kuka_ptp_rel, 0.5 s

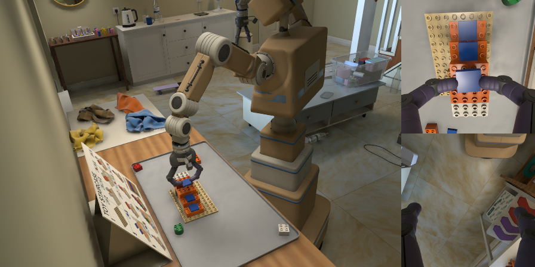R joints 151 21 -116 98 -83 53 67, 349 -213 352, 0 0 -100, 0 100 0, 126, tips 0 -74 146, 0 74 147. L joints 2 128 -78 95 -11 33 -30, 80 695 99, 0 0 -100, 52 85 0, 25, tips 0 22 130, 0 -20 130. Torso joints 434. Base. Camera -530 1361 814, 54 -68 -50, -81 -58 -8

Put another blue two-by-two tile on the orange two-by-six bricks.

R: PTP_REL {A1 -0.03, A2 -0.02, A3 -0.04, A4 -0.06, A5 0.00, A6 -0.01, A7 -0.06}
L: PTP_REL {A1 -0.46, A2 -0.54, A3 0.78, A4 0.20, A5 -0.24, A6 -0.86, A7 0.07}
L: GRIP(10.6)
